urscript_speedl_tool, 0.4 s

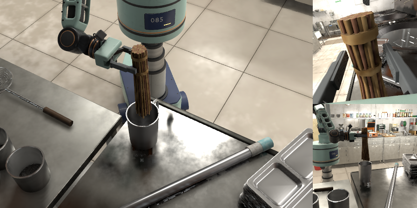R -46 705 738, 90 0 -44, -44 0 -90, 57. Camera 1889, 0 77 64, 100 0 0

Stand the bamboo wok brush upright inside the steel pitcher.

speedl(in_tool([-0.168, 0.007, 0.001, 0.00, -0.05, 0.01]), a=5)
rq_move(104)
